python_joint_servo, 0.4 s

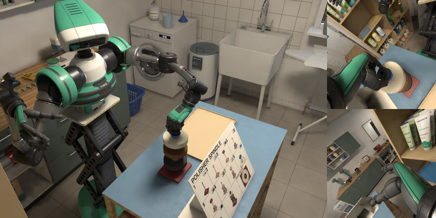R joints 12 44 62 133 63 -97 82, 341 -461 518, 81 49 -32, 51 -86 -3, 96, tips 15 -12 123, 21 106 124, 4 106 125, -13 107 122, -28 104 102. L joints 89 16 -80 56 119 -86 -74, 519 -1 266, 0 -1 -100, 40 92 -1, 22, tips 16 -21 124, 15 -71 125, 6 -45 63, -10 -43 56, -22 -42 51. Torso joints 387. Base. Camera 1018 -836 1076, -45 68 -58, 84 55 -2
right.servo_j([0.215, 0.769, 1.081, 2.316, 1.103, -1.694, 1.425])
right.gripper.move(0.096)
right.move_thumb(0.015, -0.012, 0.123)
right.move_index(0.021, 0.106, 0.124)
right.move_middle(0.004, 0.106, 0.125)
right.move_ring(-0.013, 0.107, 0.122)
right.move_little(-0.028, 0.104, 0.102)
left.servo_j([1.552, 0.279, -1.400, 0.971, 2.079, -1.498, -1.292])
left.gripper.move(0.022)
left.move_thumb(0.016, -0.021, 0.124)
left.move_index(0.015, -0.071, 0.125)
left.move_middle(0.006, -0.045, 0.063)
left.move_ring(-0.010, -0.043, 0.056)
left.move_little(-0.022, -0.042, 0.051)
torso.move(0.387)
base.move(0.000, 0.000, 0.000)

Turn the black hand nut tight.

right.servo_j([0.217, 0.772, 1.083, 2.314, 1.105, -1.697, 1.426])
left.servo_j([1.605, 0.525, -1.505, 1.423, 1.864, -1.067, -0.491])
left.gripper.move(0.027)
left.move_thumb(0.017, -0.017, 0.124)
left.move_index(0.015, -0.074, 0.125)
left.move_ring(-0.010, -0.044, 0.055)
torso.move(0.386)
